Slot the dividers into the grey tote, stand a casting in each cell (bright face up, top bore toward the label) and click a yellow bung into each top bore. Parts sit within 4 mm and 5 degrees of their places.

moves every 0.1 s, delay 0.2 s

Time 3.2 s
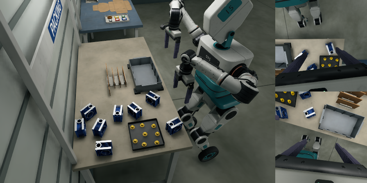C544 R562686530500600500466500594128e575631603 L569706447500600500534500406128e624651397

hold
B504500495
B513500483
B525499466
L497501500 B536498451
R498501501 L497501501 B544498441
B548498435
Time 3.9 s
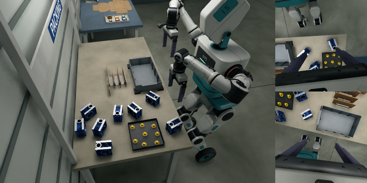C544 R556685535500600500473500596128e575631605 L557706451500600500527500404128e612651397

R500500501 B549497433
B547497437
B540498446
B531498458
R502499499 B520499472
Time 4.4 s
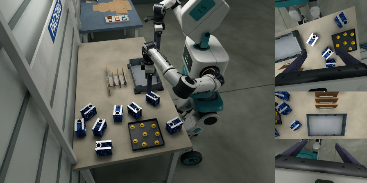C544 R537686553500600500497500600128e573631616 L518706471500600500503500400128e559651405

B508500488
R501499498 L502499499 B500500493
R501499498 B497500487
B497500476
R500501502 B497500465
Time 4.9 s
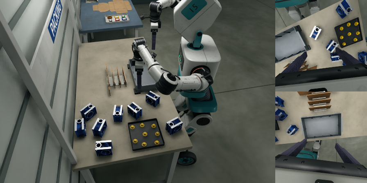C544 R534685559500600500506500600128e574631621 L509706479500600500495500400128e540651412

B497500455
L500500501 B497500447
B496501440
B495501434
B495500429
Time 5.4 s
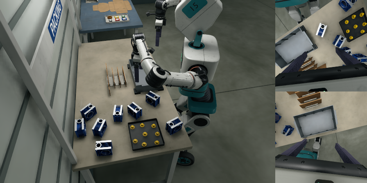C544 R545686571500600500522500598128e592631625 L507706497500600500478500402128e528651423

B495500426
R500500501 B494501423
L500500500 B494501422
B494500422
B494500424
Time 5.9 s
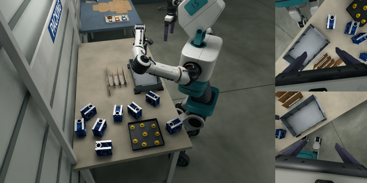C544 R570686589500600500551500586128e635631625 L511706530500600500449500414128e507651456

B495500428
B495501433
B495501438
B496500445
B497500453
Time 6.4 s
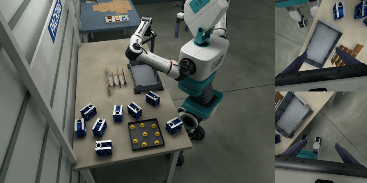C544 R593686597500600500570500571128e662631617 L521706554500600500430500429128e500651481

B497500462
L499500499 B498500471
B499500481
R499500500 B499500492
L499500499
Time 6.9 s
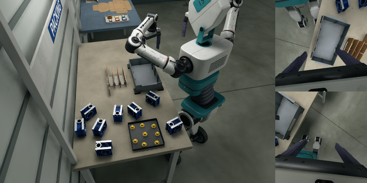C544 R609685599500600500581500559128e682631607 L531706568500600500419500441128e498651502

hold
L500500500
hold
hold
hold
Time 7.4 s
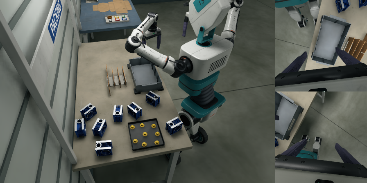C544 R609686599500600500581500559128e682631606 L531706568500600500419500441128e498651501

L492500496500500500460
L482500492500500500460
L469500487500502500460
L459500482500503500460
L451500478500505500460
L447500477500507500460e493511470
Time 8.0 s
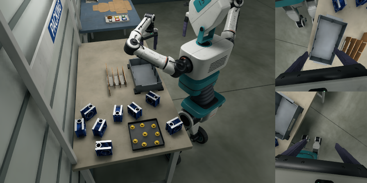C544 R609686599500600500581500559128e682631606 L520706564500600500418500443094e495655493

L445500477500508501460e496509473
L445500476500508501480e497509476
L445501476499508501500e498509480
L444503476499508501500e498509486
L445507477500508501500e499508486
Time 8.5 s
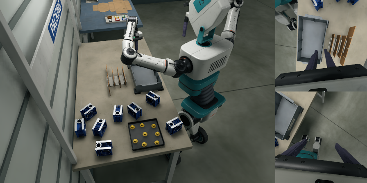C544 R609686599500600500581500559128e682631606 L494706553501600501412501453028e492660480

L446511477500508501500
L447516477500508501500
L450523479500509501500
L455533482500508502500
L461541484500507502500
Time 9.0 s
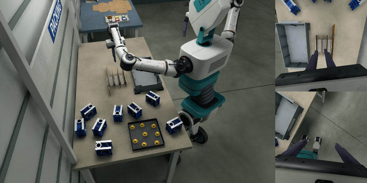C544 R609685599500600500581500559128e682631606 L464711540501600500406501467028e491666474

L472546489500506501500
L482547493500504501500
L491539497e498509499
L496527500500501501500
L499513501
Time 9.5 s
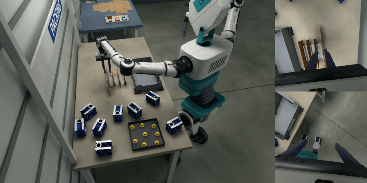C544 R609686599500600500581500559128e682631606 L445735532501600500402501479028e489675473

hold
hold
hold
L500511501
L501522500
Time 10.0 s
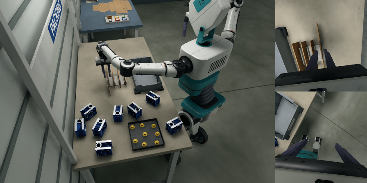C544 R609685599500600500581500559128e682631606 L444740533500600500402500480028e489675473

L501528499
L500527500
L500519500
L500510500500500500472
L500504500
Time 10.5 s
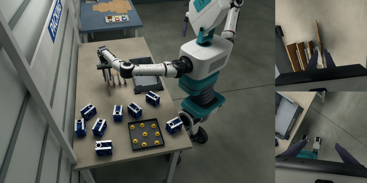C544 R609685599500600500581500559128e682631606 L444751533500600500402500480028e489679472

hold
hold
hold
hold
L500498500
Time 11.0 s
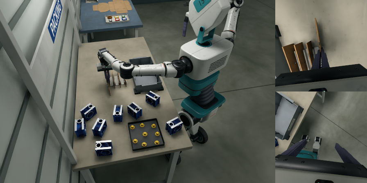C544 R609686599500600500581500559128e682631606 L444754533500600500402500480003e489680473

L500491500
L500481500
L500468500
L500458500e501484502
L501456500
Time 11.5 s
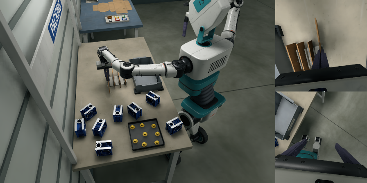C544 R609686599500600500581500559128e682631606 L444748533500600500402500480003e489679472

L505461501
L517474504
L531486507500500500500
L544493510
L554496512
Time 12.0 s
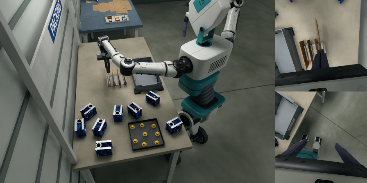C544 R609686599500600500581500559128e682631606 L450729534500600500402500480003e490672472

L558497514501500499500e502498491
L558499514e502497493
L558501513501500499500e501497497
L558501513501500499500
L559502514
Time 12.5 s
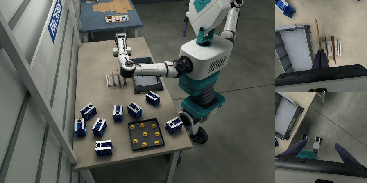C544 R609686599500600500581500559128e682631606 L479727540499600501402499480003e491672466

L559503514501500499500
L556506513
L550508512501500498500
L537511509501500498500e499495515
L523512505
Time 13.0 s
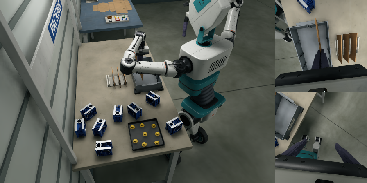C544 R609686599500600500581500559128e682631606 L510729546498600503402498480003e490670472

L511507503
L504503501
hold
L500500500
hold
